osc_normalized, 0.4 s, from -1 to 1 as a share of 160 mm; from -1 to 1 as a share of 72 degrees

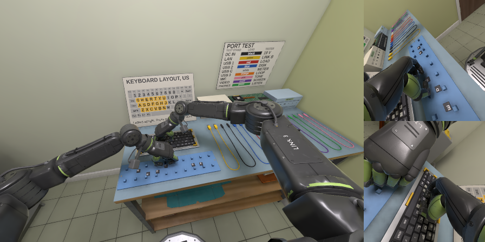R 533 -12 18, 1 0 -100, 1 100 0, 4, tips 17 33 107, 18 59 108, 6 45 63, -10 43 56, -22 42 51. L 408 -7 14, -1 0 -100, 4 100 0, 11, tips 17 -29 106, 17 -66 108, 6 -44 74, -10 -41 66, -21 -39 60. Base. Camera 107 -17 516, 75 -16 -64, -20 -98 0

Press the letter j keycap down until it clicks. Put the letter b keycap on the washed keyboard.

[0.001, -0.001, -0.047, 0.000, 0.000, 0.000, 1.00, 0.000, -0.015, 0.012, -0.006, 0.024, 0.013, 0.000, 0.000, 0.000, 0.000, 0.000, 0.000, 0.000, 0.000, 0.000, 0.002, -0.004, -0.089, -0.001, 0.001, -0.007, 0.91, 0.000, -0.037, -0.001, 0.009, 0.029, 0.001, 0.000, 0.000, 0.000, 0.000, 0.000, 0.000, 0.000, 0.000, 0.000, 0.000, 0.000, 0.000]
